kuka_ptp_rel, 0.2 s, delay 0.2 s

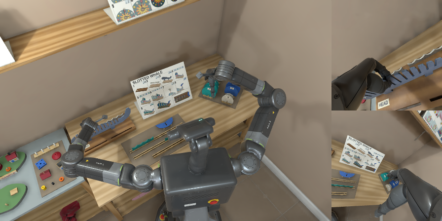R joints 113 38 -59 106 84 -113 64, 408 -156 516, 0 0 -100, 100 0 0, 96, tips 15 -12 123, 21 106 124, 4 106 125, -13 107 122, -28 104 102. L joints 98 72 -119 82 56 -38 63, 531 555 129, 9 3 -100, -87 -49 -9, 0, tips 15 -38 124, 24 -52 126, 6 -53 126, -10 -43 56, -22 -42 51. Torso joints 323. Base. Camera -367 140 1360, 62 -5 -79, -14 -99 -4

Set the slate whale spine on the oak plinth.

L: PTP_REL {A1 0.42, A2 0.18, A3 0.22, A4 0.20, A5 0.37, A6 -0.51, A7 -0.56}
L: GRIP(1.7)
L: SET_thumb({thumb_x -1.5, thumb_y 8.3, thumb_z 2.1})
L: SET_index({index_x 1.0, index_y -5.1, index_z 1.6})
L: SET_middle({middle_x 0.2, middle_y -4.4, middle_z 1.5})
